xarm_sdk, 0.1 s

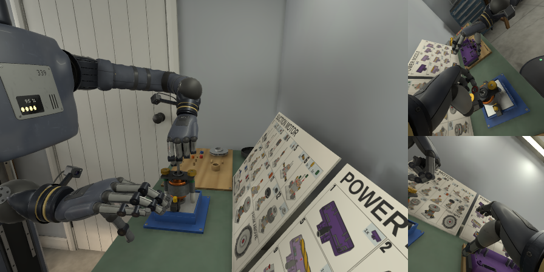R 414 -125 126, 76 11 -64, 65 -3 76, 96, tips 15 -12 123, 21 106 124, 4 106 125, -13 107 122, -28 104 102. L 426 78 144, 0 -1 -100, 2 100 -1, 8, tips 18 -31 106, 19 -62 107, 6 -45 64, -10 -42 57, -22 -41 52. Base. Camera 561 -421 372, -12 95 -28, 99 12 -1
right.set_servo_cartesian([413.9, -124.5, 125.9, 130.1, -5.5, 93.7])
right.set_gripper_position(850)
right.move_thumb(15.0, -12.1, 123.1)
right.move_index(21.1, 105.7, 124.2)
right.move_middle(4.0, 106.4, 125.3)
right.move_ring(-12.5, 106.7, 121.6)
right.move_little(-28.2, 104.4, 102.2)
left.set_servo_cartesian([426.5, 77.6, 144.4, -179.3, -0.2, 178.9])
left.set_gripper_position(67)
left.move_thumb(17.6, -30.8, 106.3)
left.move_index(18.5, -62.1, 107.3)
left.move_middle(6.2, -44.5, 64.4)
left.move_ring(-9.9, -42.2, 57.5)
left.move_little(-21.5, -41.2, 52.0)
base.move(0.0, 0.0, 0.0)

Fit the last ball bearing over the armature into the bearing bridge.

right.set_servo_cartesian([413.6, -124.3, 126.0, 130.2, -5.4, 93.7])
right.move_thumb(14.9, -12.0, 123.1)
right.move_index(21.1, 105.6, 124.3)
right.move_middle(3.9, 106.3, 125.3)
right.move_ring(-12.6, 106.7, 121.6)
right.move_little(-28.2, 104.3, 102.2)
left.set_servo_cartesian([425.9, 78.4, 126.3, -179.3, -0.1, 178.9])
left.set_gripper_position(34)
left.move_thumb(17.4, -32.8, 105.0)
left.move_index(19.1, -58.0, 105.6)
left.move_middle(6.1, -44.0, 65.2)
left.move_ring(-10.0, -42.5, 57.4)
left.move_little(-20.9, -40.9, 52.2)
base.move(-0.1, 0.0, 0.0)
